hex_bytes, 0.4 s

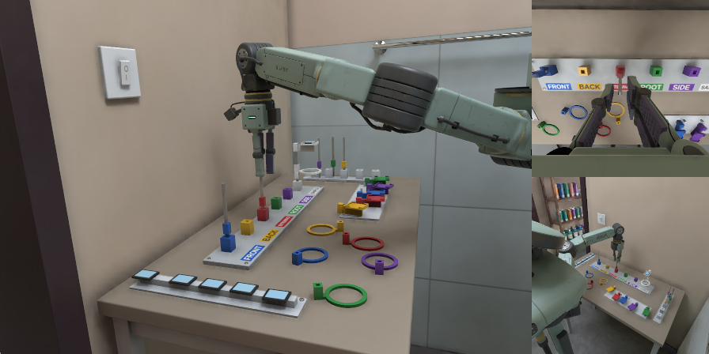R -18 185 904, 0 100 0, 37 0 93, 22. Base. Camera 324, -1 22 97, 100 5 0

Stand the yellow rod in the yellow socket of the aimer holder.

8007FF7CD800800800D10800800800
